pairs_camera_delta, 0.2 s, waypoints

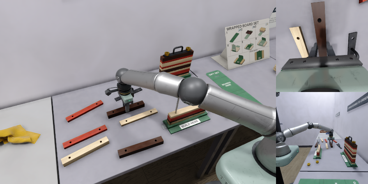R -67 88 1013, 1 74 67, -41 -61 67, 29. Camera 777, -1 -74 -68

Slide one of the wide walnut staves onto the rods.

position x=+6 y=-31 z=-29 grip=-29
